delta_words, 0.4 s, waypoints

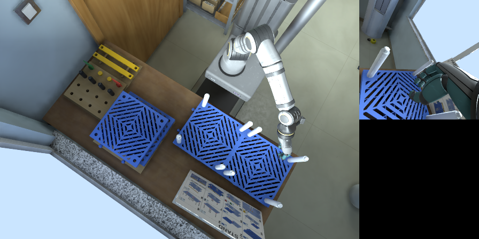R 450 1039 93, 4 100 -7, 11 -8 -99, 19, tips 13 24 104, 18 55 104, 4 56 105. Base. Camera 1264, 0 98 22, 100 1 0

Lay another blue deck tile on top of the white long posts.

R left 158 down 17 away 41 tipaway 3 cw 24 tipright 1 open 5t500497501i500502501m500501500
